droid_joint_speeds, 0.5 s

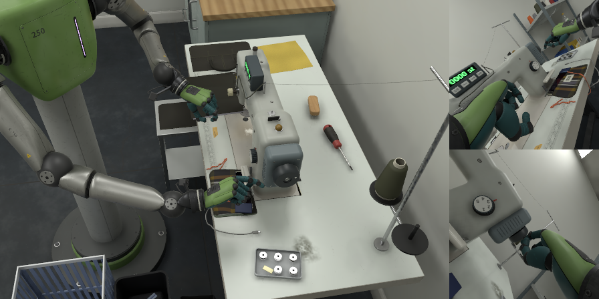R joints 38 0 -37 50 144 -22 -142, 718 96 135, 72 48 -50, 19 56 80, 0, tips 32 77 95, 28 91 126, 6 40 64, -10 37 59, -22 37 55. L joints -28 38 -12 132 -28 -46 61, 412 277 109, 50 7 -86, -85 -10 -51, 12, tips 18 -28 107, 18 -66 108, 6 -44 74, -10 -40 66, -22 -39 59. Camera 1101 -517 1127, -42 53 -74, 78 63 1

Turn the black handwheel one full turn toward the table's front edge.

[0.88, 0.38, -1.52, 0.32, 0.13, 0.80, 1.60, 1.00, 0.000, 0.000, 0.000, 0.000, 0.021, -0.007, 0.000, 0.000, 0.000, 0.000, 0.000, 0.000, 0.000, 0.000, 0.000, 0.00, 0.00, 0.00, 0.00, 0.00, 0.00, 0.00, 0.87, 0.000, 0.000, 0.000, 0.000, 0.000, 0.000, 0.000, 0.000, 0.000, 0.000, 0.000, 0.000, 0.000, 0.000, 0.000]
